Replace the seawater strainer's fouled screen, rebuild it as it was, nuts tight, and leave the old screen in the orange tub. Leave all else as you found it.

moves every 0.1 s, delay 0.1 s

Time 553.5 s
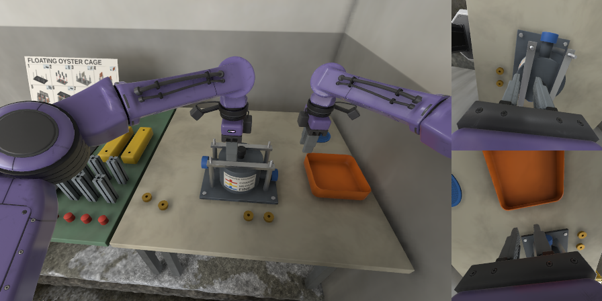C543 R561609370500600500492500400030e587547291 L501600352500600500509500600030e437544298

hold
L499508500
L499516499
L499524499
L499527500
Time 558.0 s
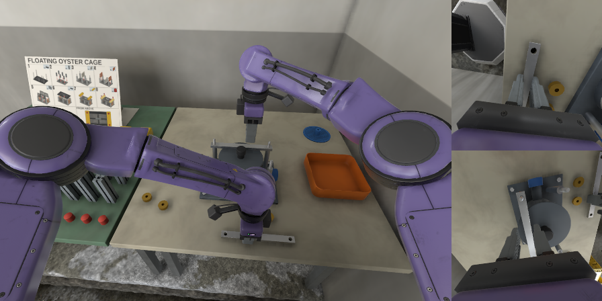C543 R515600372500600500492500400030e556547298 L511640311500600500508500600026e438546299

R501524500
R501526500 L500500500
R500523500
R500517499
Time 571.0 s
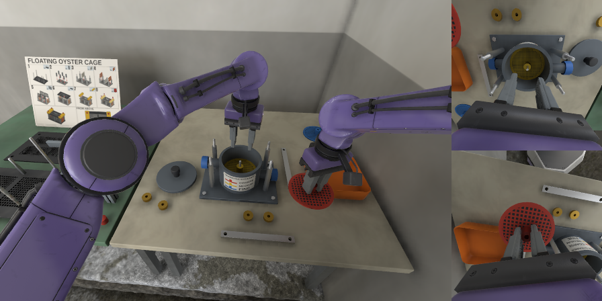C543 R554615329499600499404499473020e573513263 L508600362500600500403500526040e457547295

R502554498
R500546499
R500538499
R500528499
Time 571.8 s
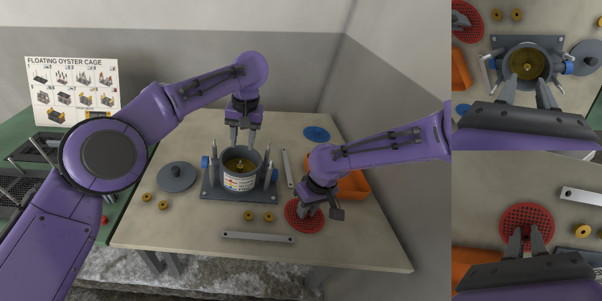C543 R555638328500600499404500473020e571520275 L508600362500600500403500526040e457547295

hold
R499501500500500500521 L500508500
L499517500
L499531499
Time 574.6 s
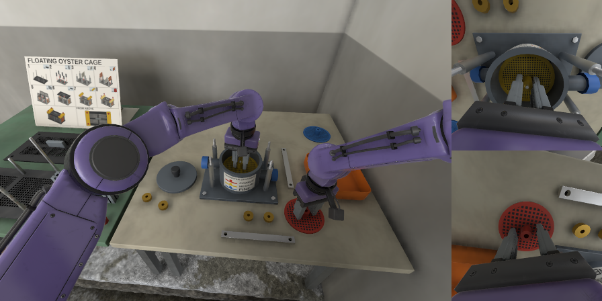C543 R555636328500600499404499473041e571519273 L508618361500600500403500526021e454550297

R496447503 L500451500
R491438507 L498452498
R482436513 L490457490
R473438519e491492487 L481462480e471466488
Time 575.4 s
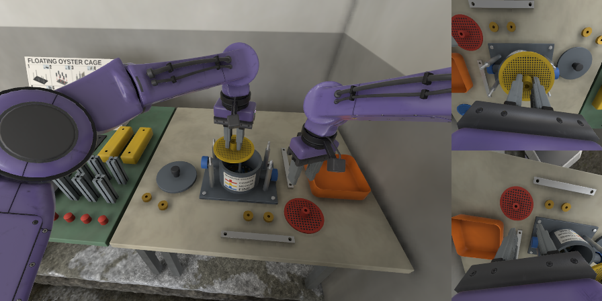C543 R542602337500600499404500473041e565514266 L498593351500600501403500526020e438530288

R441487541 L451517444e439475469
R440495542 L454529447e444486474
R441502541 L460542454
R444507540 L466553461
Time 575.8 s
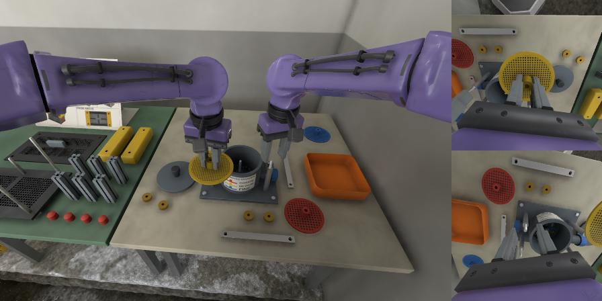C543 R524597350500600499404500473041e552521278 L483598334500600501403500526020e420523279

R453509532 L475563470
R466509524 L482568478e488513510
R480506514 L490566486e497517517
L495561492e503518521
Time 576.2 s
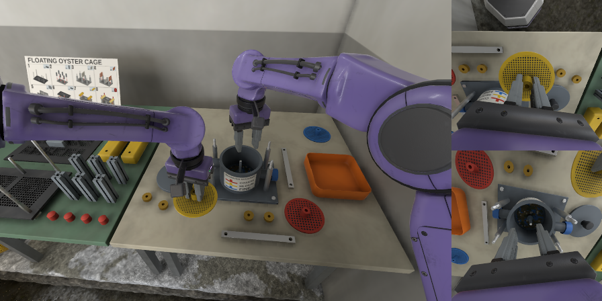C543 R509600360500600499404500473041e544531286 L475618324500600500403500526020e415526280

L498551496e507516519
L500541498e508514517
L500530499
L500520500
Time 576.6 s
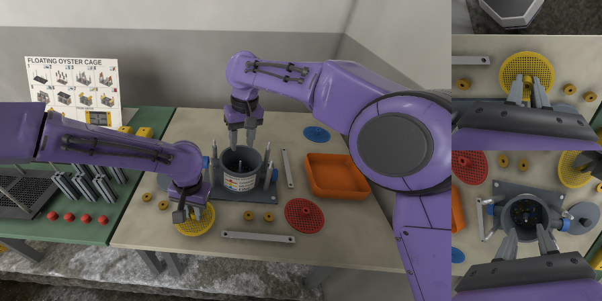C543 R508600361500600499404499473041e543532286 L474634323500600500403500526020e417531286

L500511500
R500500500
hold
hold
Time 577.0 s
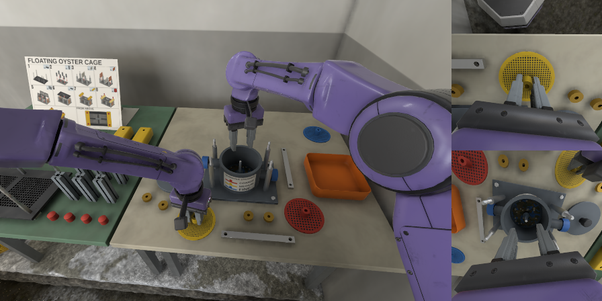C543 R508600361500600499404499473041e543532287 L474638323500600500403500526020e417532287

R500507501 L500501500500500500520
R501515501
R501529501 L500496500
R501540501501499499500 L500489500
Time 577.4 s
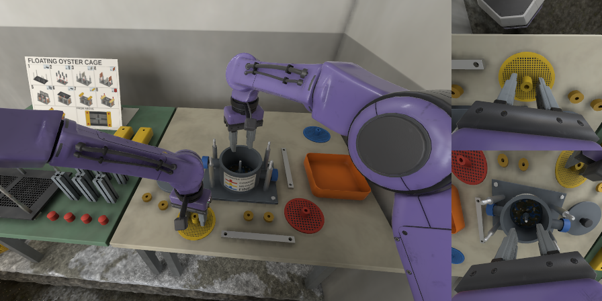C543 R508603361500600499404499473041e543533287 L474638323500600500403500526040e418532287

R501548500 L499478501
R501551500 L497469502
R500549500 L492459510
R500545500 L485453518e481492484
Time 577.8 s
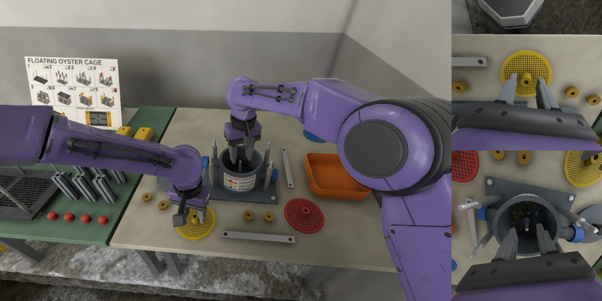C543 R508618362501600500404500472041e541537290 L474631323500600500403500526040e415529283

R500537500 L478451527e479496486
R500531500 L472452533e480499489
R499522500 L469455536e484501492
R500515500 L470459535
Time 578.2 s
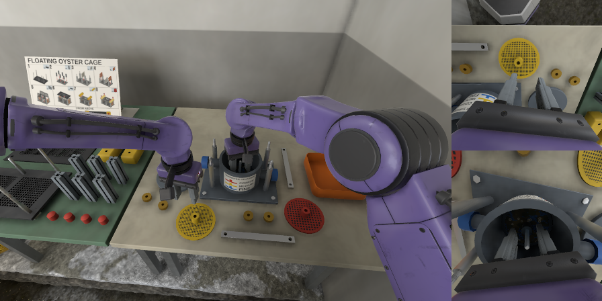C543 R508630362500600500404500472041e540541292 L467616332500600500403500526040e409528279

L475468529
R501503499500500500460 L482477522
L489487513
R500500500
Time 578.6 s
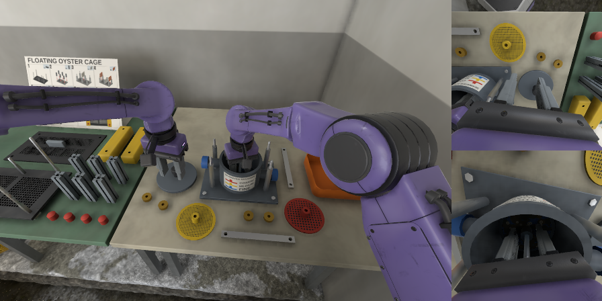C543 R508633362501600500404501472020e540542293 L459606341501600500403501526040e407528279

hold
hold
hold
R500499500
R500494500
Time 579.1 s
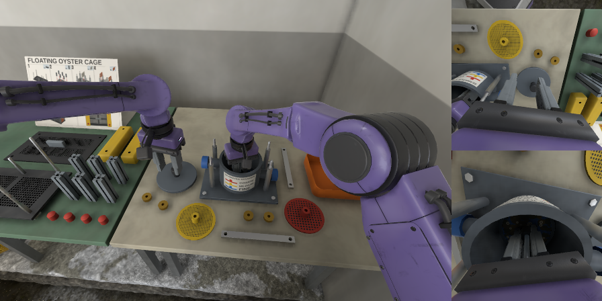C543 R508633362501600500404501472020e540542293 L458605342500600500403500526040e407528279

R500486500
R500474500
R500463499
R500455499
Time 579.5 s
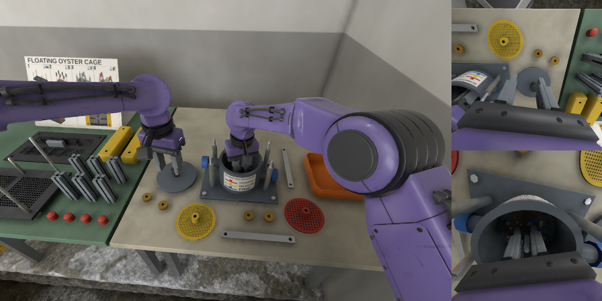C543 R508626362500600500404501472020e541539291 L458605342500600500403500526040e407528279

R500451499
R501448500500503500500
R503447500500507500500
R514445500500515500500
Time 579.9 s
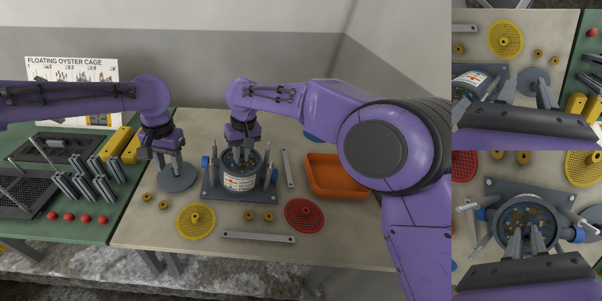C543 R508610362500600501403501475020e542534287 L458605342500600500403500526040e407528279

R527446500499523500500
R545454500499531501500
R559466500499537500500
R569482500500542500500
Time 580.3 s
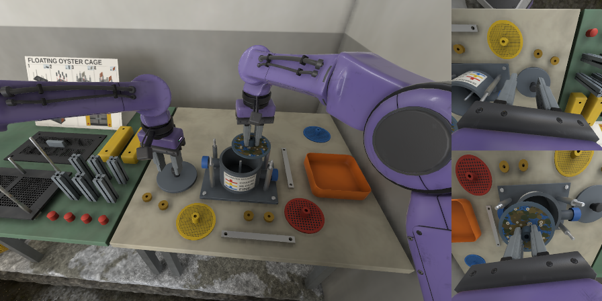C543 R520595362500600500400500504020e547527283 L458605342500600500403500526040e407528279

R573494500500545500500
R574504500500547500500
R574510501500548500500
R574516501500549500500
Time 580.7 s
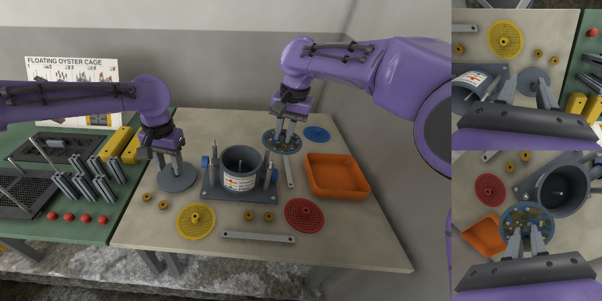C543 R543594362499600500415500553020e554523280 L458605342500600500403500526040e407528279

R573520501500549499500
R572525500500548499500
R570528500500547499500
R567532500500544499500
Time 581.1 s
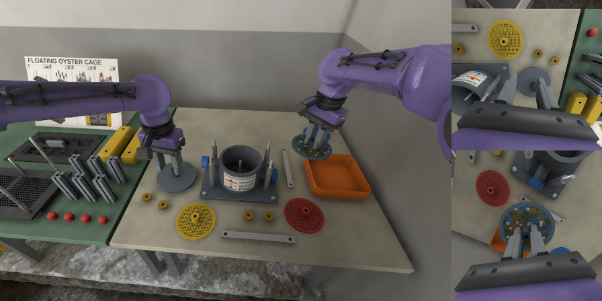C543 R566602362500600500454500589020e560525282 L458605342500600500403500526040e407528279

R564537500500541500500
R557543500500537500500
R547547500500531500500
R531543500500521499500
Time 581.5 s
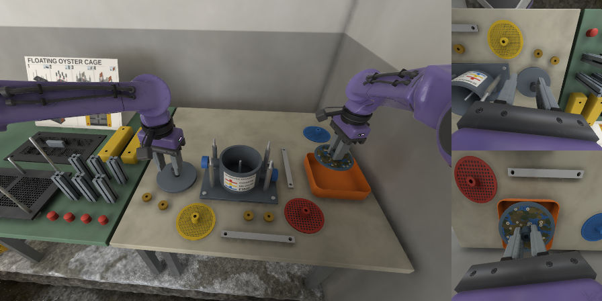C543 R585614362499600500496500600020e565530287 L458605342500600500403500526040e407528279

R516535500501512499500
R505522500
hold
hold
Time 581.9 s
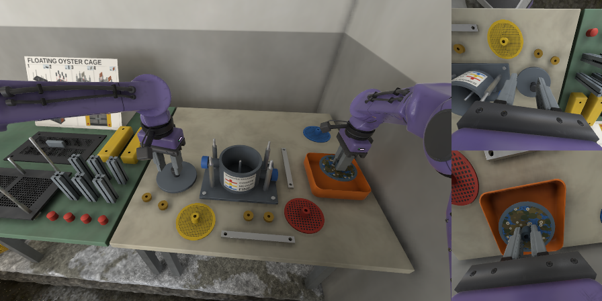C543 R590624362500600500507500600020e567534289 L458605342500600500403500526040e407528279

hold
hold
R500505500
R501512501
R501522501
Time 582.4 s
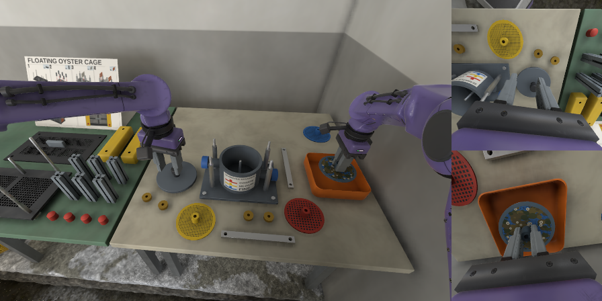C543 R590625362500600501507499600020e567535290 L458605342500600500403500526040e407528279

R501528501
R500529501
R500526500
R500519500
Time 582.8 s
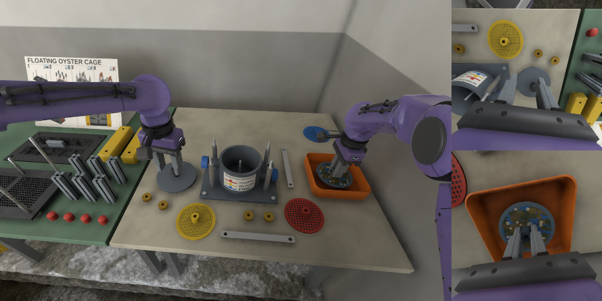C543 R590634363500600500507500600020e567539292 L458605342500600500403500526040e407528279

R500513500
R500507500
R500503500499500500521
hold
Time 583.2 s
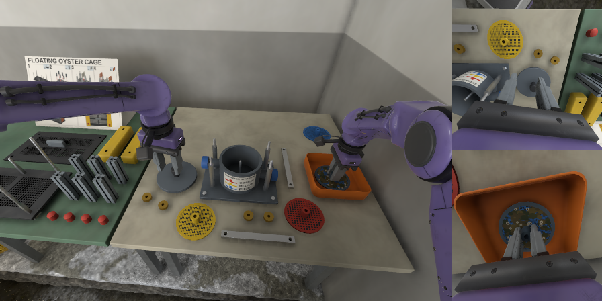C543 R590637363500600500507500600028e567540294 L458605342500600500403500526040e407528279

R500502500500500500500
hold
R499498500
R500493500
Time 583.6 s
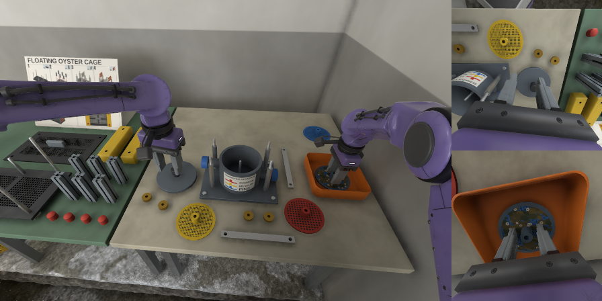C543 R590637363500600500507500600041e567541294 L458605342500600500403500526040e407528279

R500486500500499500500
R501472497500494498500
R503459492500487496500
R508450479501474492500e497461471
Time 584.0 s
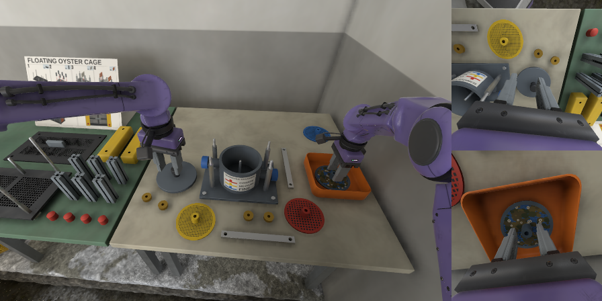C543 R590630362501600500501500600041e566536291 L458605342500600500403500526040e407528278

R512449468502465489500
R513459464502465490500
R510471469501473492500
R507484480500484496500
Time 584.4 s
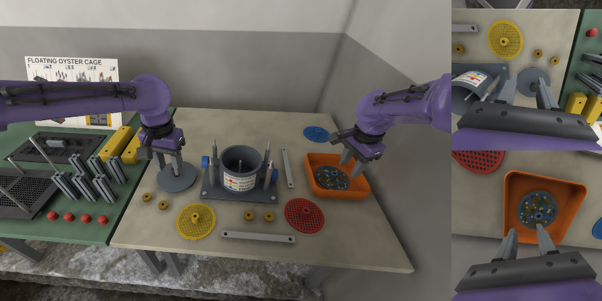C543 R594616353511599505467499594041e566523279 L458605342500600500403500526040e407528279

hold
hold
hold
R500500499
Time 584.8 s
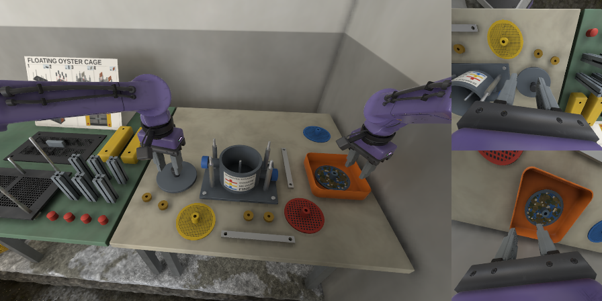C543 R595614350513599505460500592041e566520276 L458605342500600500403500526040e407528279

hold
B501500503
B503500511
B506500525
R498500501 L499501500 B509500540
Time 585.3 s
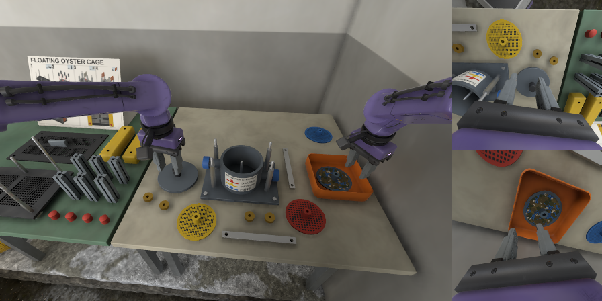C543 R594615350512599505460500592041e565521277 L458604342500600500403500526040e407528279

L498501500 B513501553
L497501500 B515501563
R498500501 L498500500500499500500 B517501572
R499500501 B519502579
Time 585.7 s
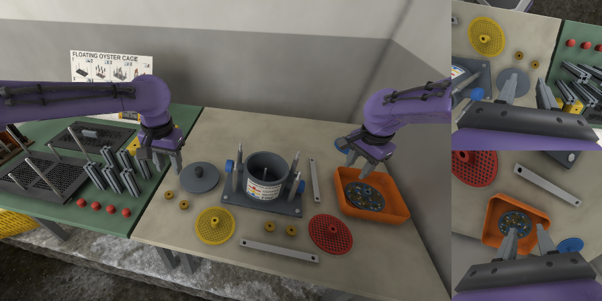C543 R594615350512599505461500592041e566521276 L458605342500600500403500526040e407528278

B521502585
R499500501 L499500500 B521502587
B521502586
B520502583
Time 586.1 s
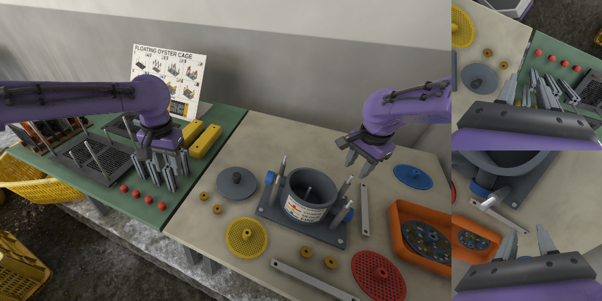C543 R594615350512599505461500592041e566521276 L458605342500600500403500525040e407528278

B519502578
B517502570
B515502560
L501500500 B512501548
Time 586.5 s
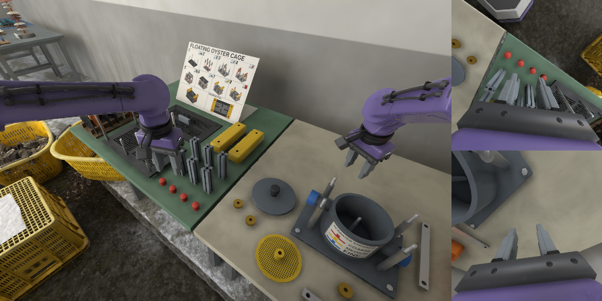C543 R594615350513599505461500592041e566521276 L458605342500600500403500525040e407528278

B509501534
R502499498 B506501520
L502499499
R503500498
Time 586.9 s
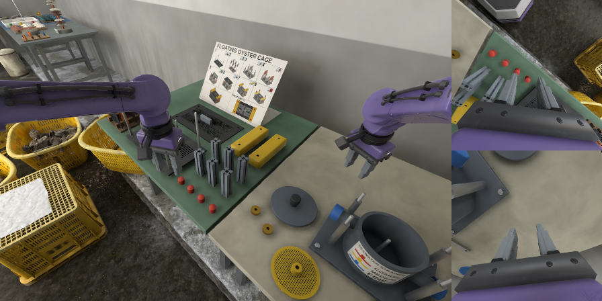C543 R594614350513599505461500592041e566521276 L458605342500600500403500525040e407528278

L502499500
R501500499 L501500500
hold
hold
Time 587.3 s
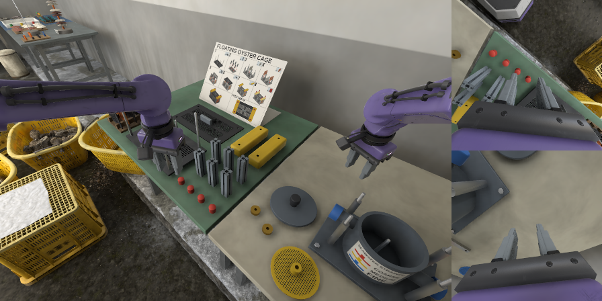C543 R595615350512599505461500592041e566521276 L458605342500600500403500525040e407528279

hold
hold
R508501496
R517502491
R533504482
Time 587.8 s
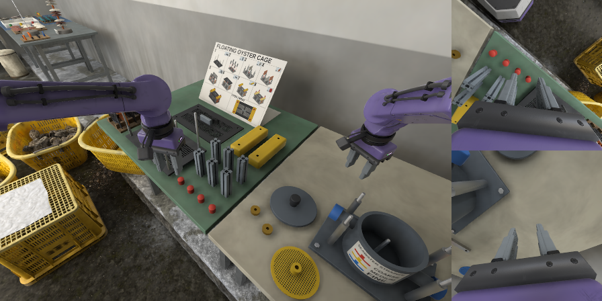C543 R596615349513599505460500592041e567520276 L458605342500600500403500525040e407528279

R546506475
R555508469
R560508467
R561509466
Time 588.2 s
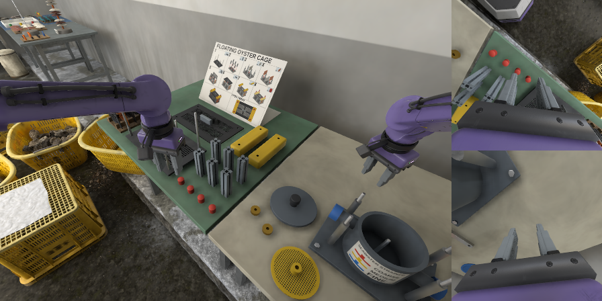C543 R610617342512599505461500592041e575519272 L458605342500600500403500525040e407528279

R561508466
R561508466
R561508466
R562508466
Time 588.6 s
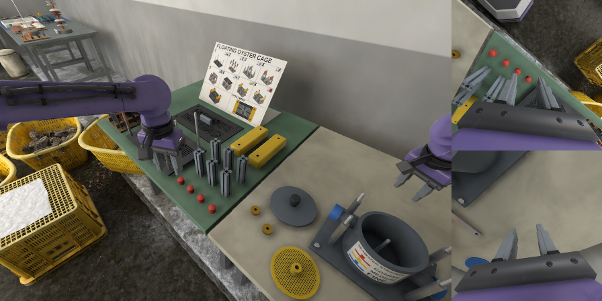C543 R629619331512599505460500592041e586521267 L458605342500600500403500525040e407528279

R562509466
R562509466e536513483
R561508466e536515482
R561508466
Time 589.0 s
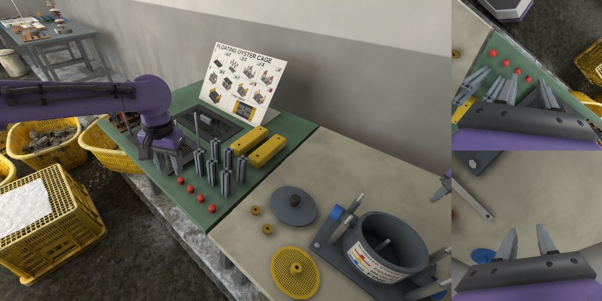C543 R649622320512599505460500592041e598525262 L458605342500600500403500525040e407528279

R561509466
R561509467
R562509466
R562508466
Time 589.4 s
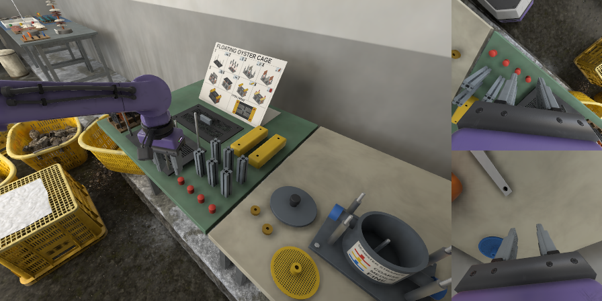C543 R669625310512599505460500592041e608532257 L458605342500600500403500525040e407528279

R561508466
R560508467
R557508468
R547507474
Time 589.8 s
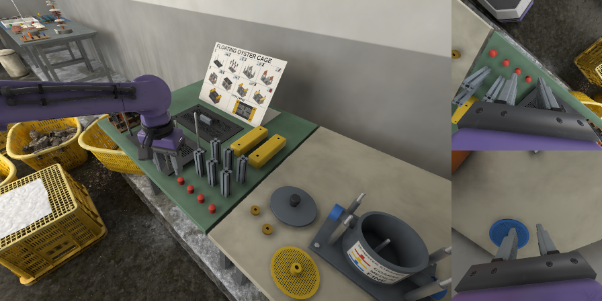C543 R689627299512599505460500592041e618543253 L458605342500600500403500525040e407528279

R535505480
R520502489
R510500495
hold
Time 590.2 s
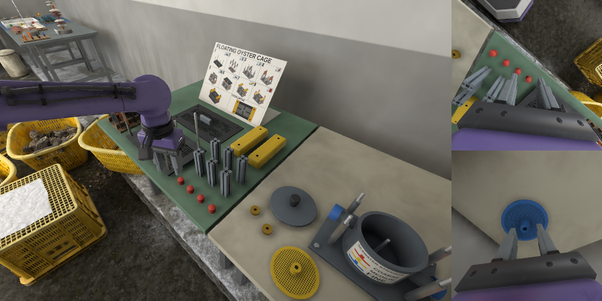C543 R699629293512599505460500592041e622550252 L458605342500600500403500525040e407528279

hold
hold
hold
R499505500
R499511500501500499500
